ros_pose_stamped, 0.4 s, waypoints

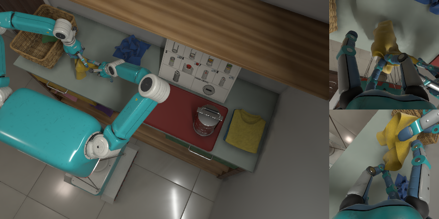R 403 -4 173, 6 68 -73, 99 -11 -1, 0, tips 0 -6 125, 76 0 122, 0 1 126, -83 0 119. L 414 115 225, -1 0 -100, 90 -43 -1, 0, tips 0 10 121, 75 0 122, 0 -3 122, -76 0 121. Base. Camera -44 -583 1330, 31 14 -94, 40 -92 0
right_pose: {position: {x: 0.4033, y: -0.0044, z: 0.1733}, orientation: {x: -0.694, y: -0.618, z: -0.270, w: 0.251}}
right_gripper: {position: 0.0000}
right_thumb: {thumb_x: 0.0000, thumb_y: -0.0059, thumb_z: 0.1251}
right_index: {index_x: 0.0757, index_y: 0.0000, index_z: 0.1220}
right_middle: {middle_x: 0.0000, middle_y: 0.0010, middle_z: 0.1258}
right_ring: {ring_x: -0.0827, ring_y: 0.0000, ring_z: 0.1190}
left_pose: {position: {x: 0.4142, y: 0.1146, z: 0.2250}, orientation: {x: -0.846, y: -0.532, z: 0.004, w: 0.001}}
left_gripper: {position: 0.0000}
left_thumb: {thumb_x: 0.0000, thumb_y: 0.0099, thumb_z: 0.1210}
left_index: {index_x: 0.0749, index_y: 0.0000, index_z: 0.1219}
left_middle: {middle_x: 0.0000, middle_y: -0.0025, middle_z: 0.1216}
left_ring: {ring_x: -0.0755, ring_y: 0.0000, ring_z: 0.1215}
base: {forward: 0.0000, left: 0.0000, turn_left: 0.000}

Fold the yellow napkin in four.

right_pose: {position: {x: 0.4036, y: -0.0060, z: 0.1748}, orientation: {x: -0.691, y: -0.629, z: -0.267, w: 0.237}}
right_thumb: {thumb_x: 0.0000, thumb_y: 0.0257, thumb_z: 0.0992}
right_index: {index_x: 0.0756, index_y: 0.0000, index_z: 0.1221}
right_middle: {middle_x: 0.0000, middle_y: -0.0413, middle_z: 0.0861}
right_ring: {ring_x: -0.0854, ring_y: 0.0000, ring_z: 0.1169}
left_pose: {position: {x: 0.4140, y: 0.1172, z: 0.2220}, orientation: {x: -0.843, y: -0.538, z: 0.000, w: 0.001}}
left_thumb: {thumb_x: 0.0000, thumb_y: -0.0123, thumb_z: 0.1043}
left_index: {index_x: 0.0749, index_y: 0.0000, index_z: 0.1217}
left_middle: {middle_x: 0.0000, middle_y: 0.0291, middle_z: 0.0907}
left_ring: {ring_x: -0.0765, ring_y: 0.0000, ring_z: 0.1213}
